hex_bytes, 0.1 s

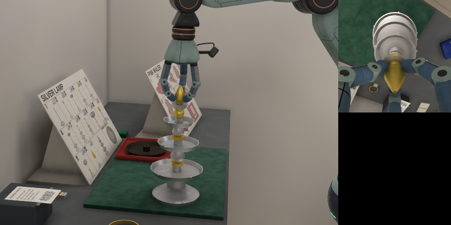R 40 302 1247, -1 100 0, -16 0 -99, 23, tips 0 -19 146, 17 9 146, -17 10 147. Base. Camera 601, 1 27 96, 100 -4 0

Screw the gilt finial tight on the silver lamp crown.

7FE7FA807804810AB2F248008008008008008007F97F080C800800800
